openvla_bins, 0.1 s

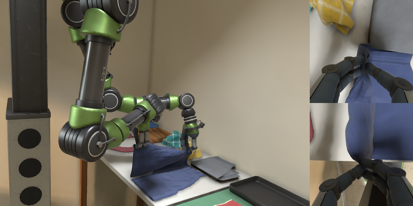R -69 172 1183, -11 87 48, 52 46 -72, 0, tips 0 -4 145, 12 9 147, -12 8 146. L 155 220 1344, -10 87 49, 53 46 -71, 0, tips 0 13 144, 12 -3 147, -12 -3 146. Base. Camera 1376, 6 -98 -20

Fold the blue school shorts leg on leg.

131 132 124 130 126 130 0 128 128 128 128 128 128 128 128 128 130 129 126 130 128 129 1 128 128 128 128 128 128 128 128 128 128 128 128
